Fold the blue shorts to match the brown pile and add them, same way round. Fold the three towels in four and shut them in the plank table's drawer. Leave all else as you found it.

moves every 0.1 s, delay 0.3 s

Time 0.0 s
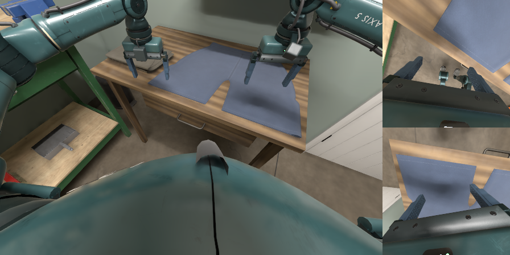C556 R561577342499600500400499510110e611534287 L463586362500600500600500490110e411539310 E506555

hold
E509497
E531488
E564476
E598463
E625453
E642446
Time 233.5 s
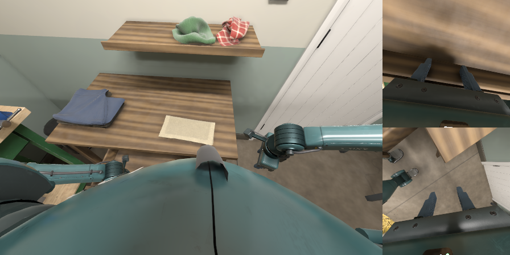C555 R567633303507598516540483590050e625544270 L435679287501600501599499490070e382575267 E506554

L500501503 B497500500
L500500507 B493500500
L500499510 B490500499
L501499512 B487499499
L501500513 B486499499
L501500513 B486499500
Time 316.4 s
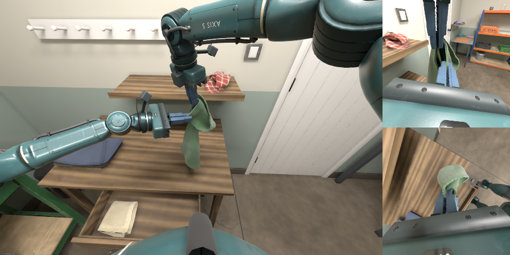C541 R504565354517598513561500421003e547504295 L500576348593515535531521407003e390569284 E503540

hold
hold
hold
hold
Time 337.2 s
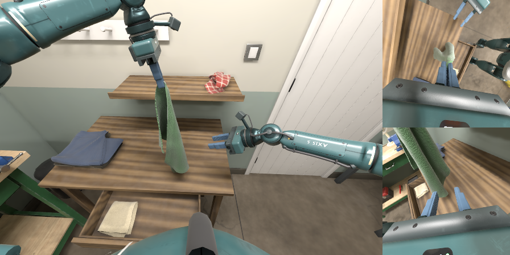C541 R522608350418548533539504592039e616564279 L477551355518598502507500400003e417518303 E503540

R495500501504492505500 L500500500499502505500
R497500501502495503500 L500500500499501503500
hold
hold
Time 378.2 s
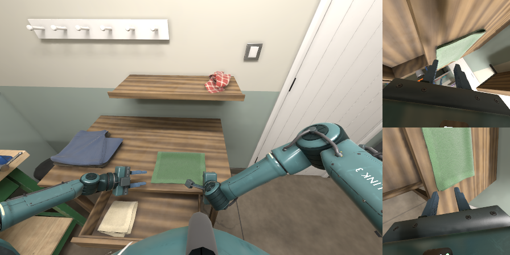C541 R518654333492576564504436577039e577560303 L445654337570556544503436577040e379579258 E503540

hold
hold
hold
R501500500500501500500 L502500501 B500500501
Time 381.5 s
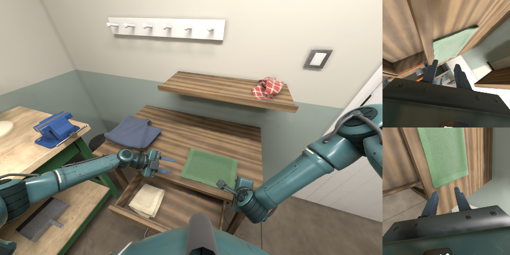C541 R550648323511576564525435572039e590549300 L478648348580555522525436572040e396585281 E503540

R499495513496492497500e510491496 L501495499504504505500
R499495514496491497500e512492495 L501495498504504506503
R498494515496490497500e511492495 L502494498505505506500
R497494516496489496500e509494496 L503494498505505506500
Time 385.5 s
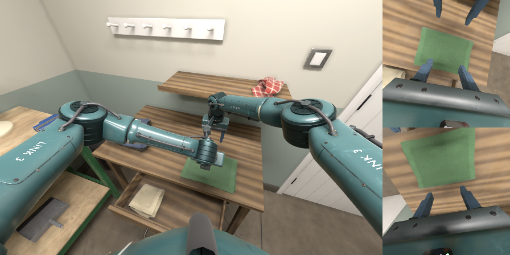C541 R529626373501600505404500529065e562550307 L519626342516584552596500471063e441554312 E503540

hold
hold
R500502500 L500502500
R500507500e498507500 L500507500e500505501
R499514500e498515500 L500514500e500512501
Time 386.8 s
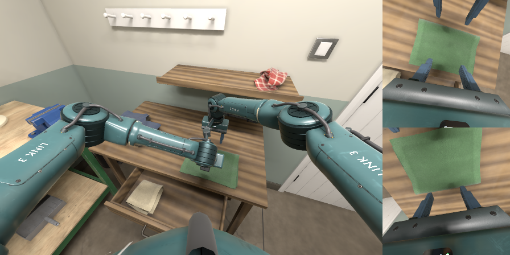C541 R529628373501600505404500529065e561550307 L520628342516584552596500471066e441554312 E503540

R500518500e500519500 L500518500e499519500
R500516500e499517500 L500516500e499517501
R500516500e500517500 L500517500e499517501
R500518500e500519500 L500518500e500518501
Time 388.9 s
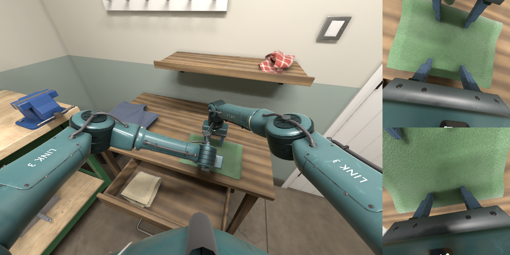C541 R530637375501600505405500530065e554560305 L521636346517584552595500469066e444560311 E503540

L500500500
hold
hold
R500501500 L500501500
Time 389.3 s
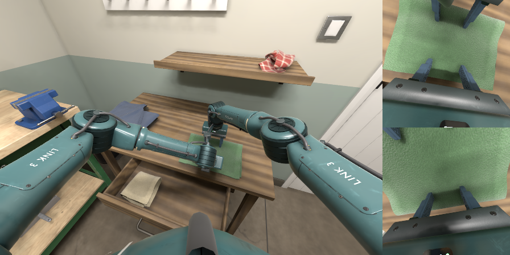C541 R530638375501600505405500530064e553560305 L521637346517584552595500469066e444560311 E503540

R500502499 L500503501
R500504499 L501504501
R500504499 L501504501500500500497
R500504499 L500504501
R500504499 L500504501500500500490
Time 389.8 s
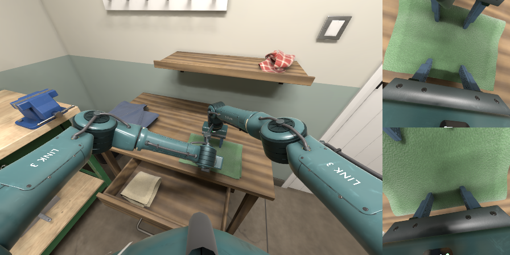C541 R530638375501600505405500530064e553561305 L521638347517584552595500469066e445560311 E503540

L500504501
R500504499 L500504500499500500509
R500505499
hold
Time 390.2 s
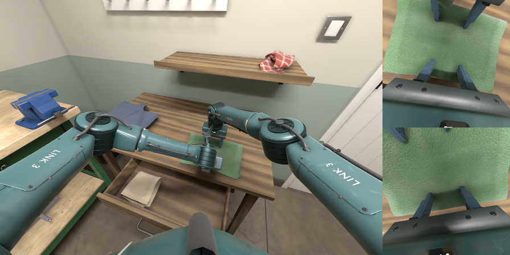C541 R530639375501600505405500530064e553561305 L521639347517584552595500469056e445561311 E503540

R500505498499500500490 L500504501500500500490
R500505498499500500490 L499504501500500500490
R500505499499500499497 L499504500499500500497
R500505499499500499504 L500504500499500500504
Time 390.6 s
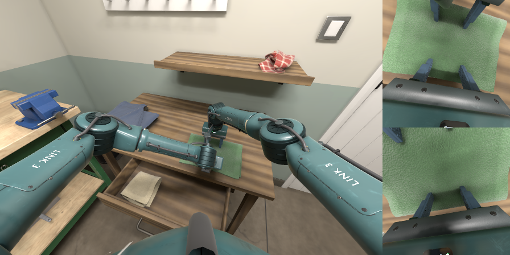C541 R530639375501600505405499530056e553561305 L522639347517584552595500469056e445561311 E503540

R500504499499500500492 L500504500499500500492
R501505499500500500490 L499505500499500500490
hold
R501505499499500500503 L500504500500500501503
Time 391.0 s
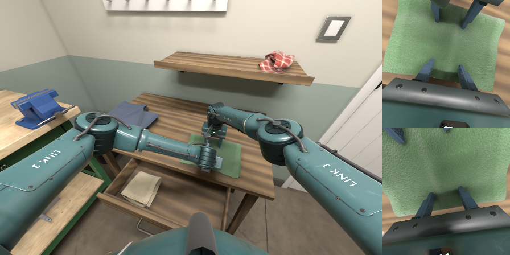C541 R530639375502600505405500530052e552561305 L522639347517584552595500469056e445561311 E503540

R501505499499500500495 L500504500500500501495
R501504499500500500490 L499504500499500500490
R501505500500500500495 L499505500
R501505500499500500503 L499505500499500500504
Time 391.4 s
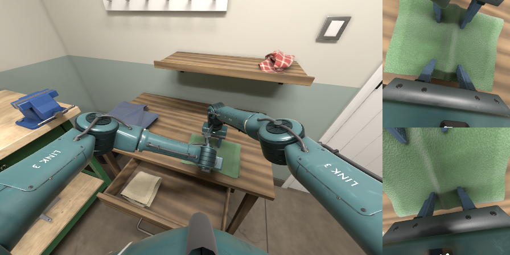C541 R530639375501600505405500530048e552561305 L522639347517583553595501469046e445561311 E503540

R500504500499500499493 L499504500499499501496
R500505499500500499490
R500505499500500500500 L500504500499500500500
R502505499500500500503
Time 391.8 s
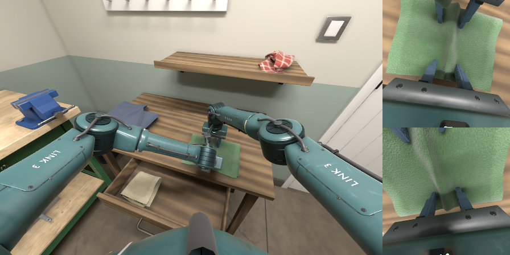C541 R530639375502600505405500531044e552562305 L521639347517584552595500469042e445561311 E503540

R501505499499500500496 L499505500500500500492
hold
L499504500
R501505500
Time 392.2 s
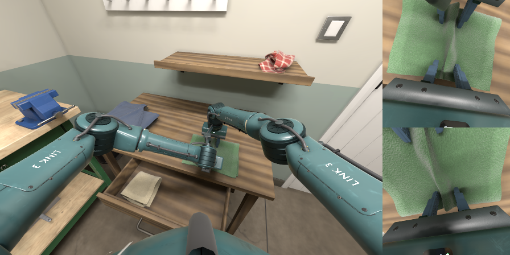C541 R530639375501600505405500530034e553561305 L522639347517583552595500469031e445561311 E503540

R501505500500500500490 L500505500499500500493
R501505499500500500490
R501505499500500500503
L499504500
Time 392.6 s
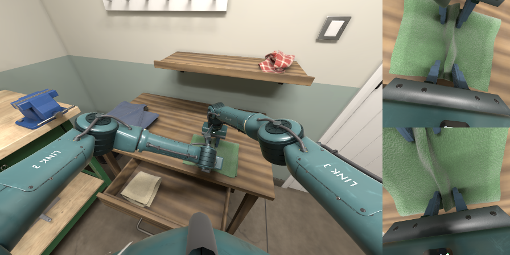C541 R530639375501600505405500531023e552561305 L522639348517583553595500469024e445561311 E503540

R500504500499500500490 L499504500499500501493
R501505500499500500490
R501505499500500500490 L500505500
hold
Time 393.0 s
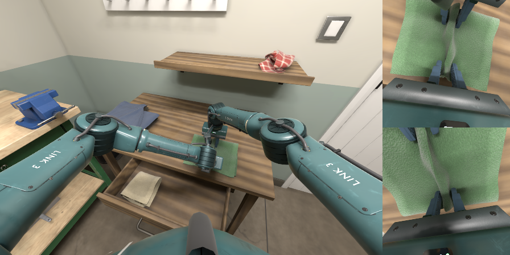C541 R530639375501600505405500531025e553561305 L521638348517583552595500469018e445561311 E503540

R500505500499500499494 L500504500499500500492
hold
L499505500
hold
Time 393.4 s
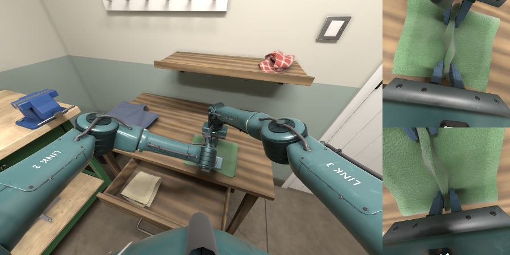C541 R530639375502600505405500531014e552561305 L522638348517584552595500469014e445561311 E503540

R499505499500500501493 L499505500499500500493
hold
hold
hold
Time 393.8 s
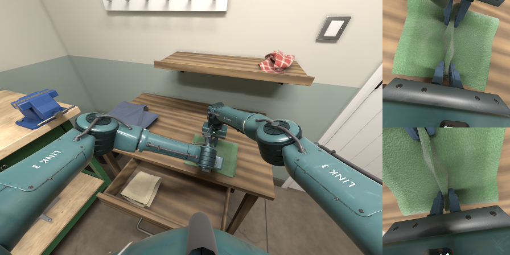C541 R530639375502600505405500531010e552562305 L522638348517583552595500469011e445561311 E503540

R499505500500499500495 L499505500499500500494
hold
L499505499499500501495
L499505499499500501495
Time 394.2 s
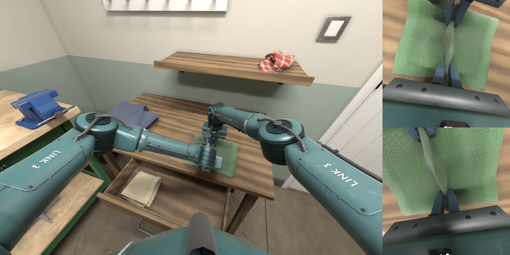C541 R530639375502600505405500531009e552561305 L522638348517583552595500469010e445561311 E503540

L499506499499500500495
R499504499
hold
hold
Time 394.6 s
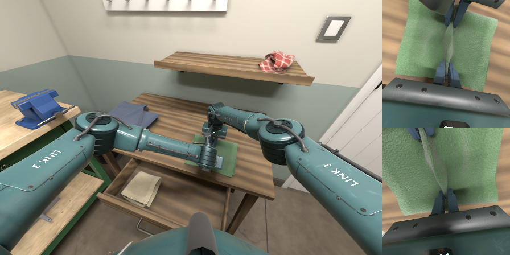C541 R530639375502600505405500530009e552561305 L522638348517583553595500469009e445561311 E503540

R499500500 L499501499
R499495500 L499496499
R500490500 L499491499
R501486500 L499488499
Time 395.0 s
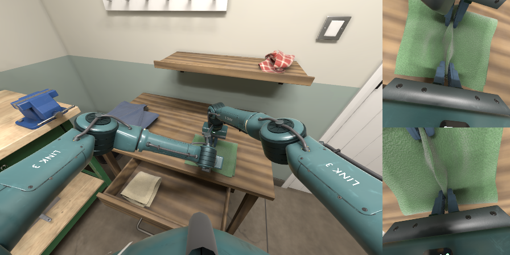C541 R530639375502600505405500530008e553561305 L522638348517583553595500469009e445561311 E503540

R501483500 L500484500499500501500
R500482500 L500482500
R500480500 L500480500
R500480500 L499480500e497485502
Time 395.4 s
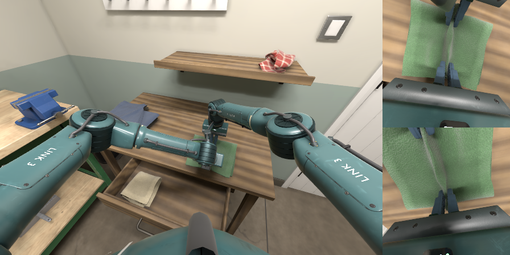C541 R530633374501600505405500530008e557556306 L521633347516584552595500469008e443558311 E503540

R500479500 L500479500
R501479500 L500479499
R500479499 L500479499499500500500
R499479499 L499479499
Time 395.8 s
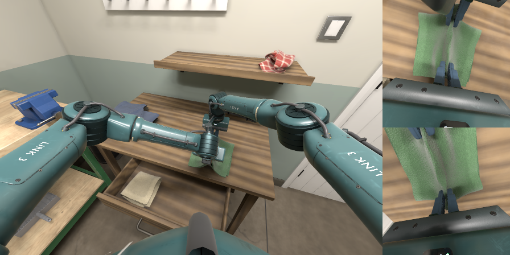C541 R530625374501600505405500530008e560550307 L521624347516584551595500469008e442552312 E503540

R500479499 L499479498
R500480498 L499481498
R499481498 L499482498e499486501
R499483498 L499483497e498488501
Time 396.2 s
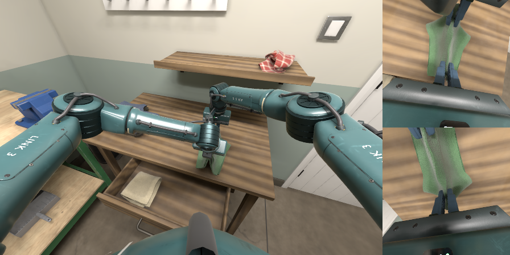C541 R530615374501600505405500530008e563545307 L521614347516585551595500469008e441548313 E503540

R499485498e502494501 L499484498e498490500
R499487498e503491499 L499487498
R500493499 L500493499
R500496500500500500500 L500497500
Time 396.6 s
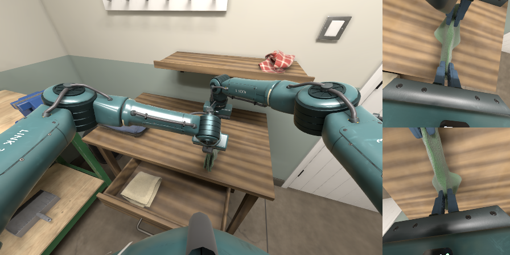C541 R530608373501600505405500530008e565540307 L521608346516585551595500469008e440543313 E503540

hold
hold
hold
hold
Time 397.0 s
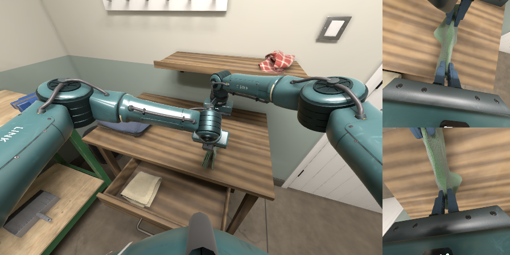C541 R529606373501600504405500530008e565539306 L521606345516585551595500469008e439541312 E503540

hold
hold
hold
hold
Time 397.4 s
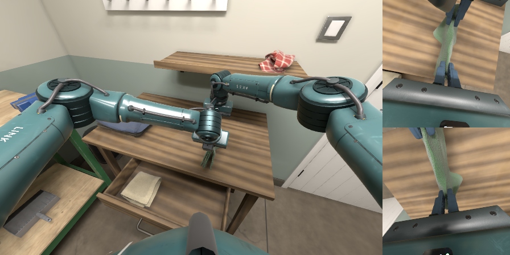C541 R529606373501600504405500530008e565539306 L521606345516585551595500469008e439542312 E503540

hold
hold
hold
hold
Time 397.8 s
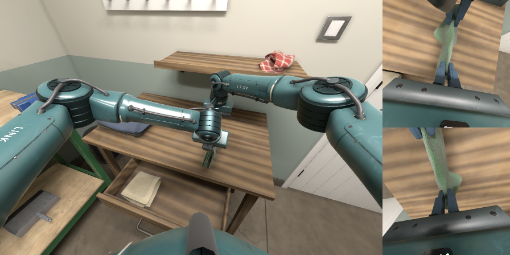C541 R529606373501600504405500530008e565539306 L521606345516585551595500469008e439542312 E503540

hold
hold
hold
hold
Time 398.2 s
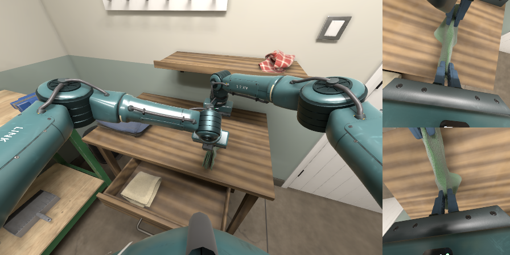C541 R529606373501600504405500530008e565539306 L521606345516585551595500469008e439542312 E503540

hold
hold
hold
hold
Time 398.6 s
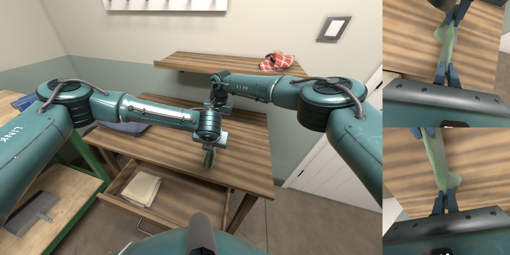C541 R529606373501600504405500530008e565539306 L521606345516585551595500469008e439542312 E503540

hold
hold
hold
hold
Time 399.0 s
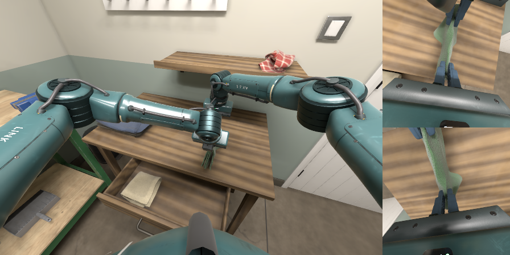C541 R529606373501600504405500530008e565539306 L521606345516585551595500469008e439542312 E503540

hold
hold
hold
hold
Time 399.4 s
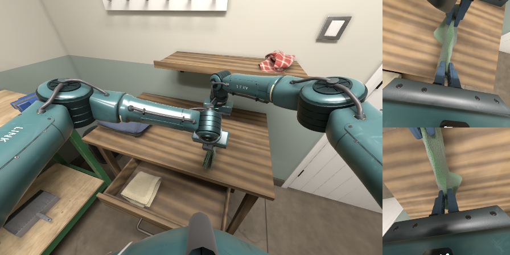C541 R529606373501600504405500530008e565539306 L521606345516585551595500469008e439542312 E503540

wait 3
R500500497500503500500 L497499497500503500500
R501500493500506500500 L494499495500506500500
R501499491499508500500 L492499494500508500500
R501499490499509500500 L491499494500509500500
R500499489499511501500 L490499493499511500500
R499499488500511501500 L490498492499511500500
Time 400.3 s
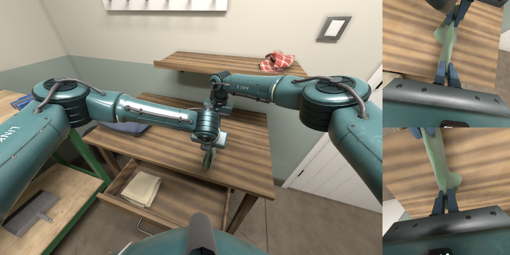C541 R529606371501600504407500536008e568537306 L519606344519585550593500464008e435541312 E503540

R499499487499511500500 L490498492499512500500
R499499486499512500500 L489499492500513500500
R499499485499513501500 L488500491500513500500
R498499484499513501500 L488499491499513500500
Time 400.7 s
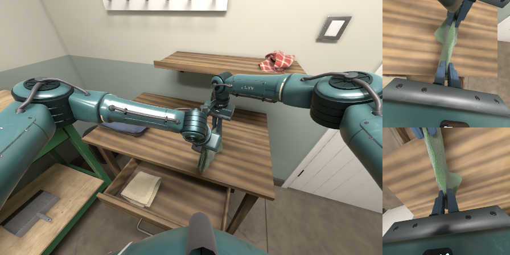C541 R529606366501600503413499549008e572535305 L515605341526585546587500451008e427540311 E503540

R498499483499514500500 L488499491499514501500
R497499482499514500500 L487499491499515501500
R496499481499515501500 L486499491500515500500
R495500480499515501500 L486499491500515500500e481494491
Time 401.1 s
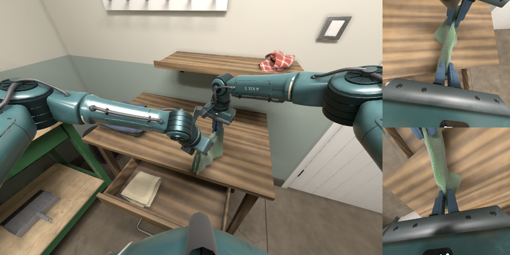C541 R529606359501600501424500564008e576532304 L510605338534585540577500436008e418540308 E503540

R494500479499516501500 L486500490499516501500
R494500477500517501500 L485500490499517501500
R493500475500517502500 L485501489499518501500
R492499474499517502500e506489495 L484500489500518501500
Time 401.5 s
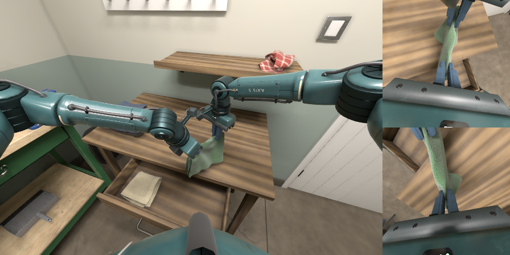C541 R527606351500600500439500579008e580530303 L504605334541586532561500421008e410538304 E503540

R492499474499518501500 L485500490500518501500
R492500474499518501500 L485500491500518501500
R492500475500517502500 L486500492500517501500
R493500477499517502500 L488501493499517501500
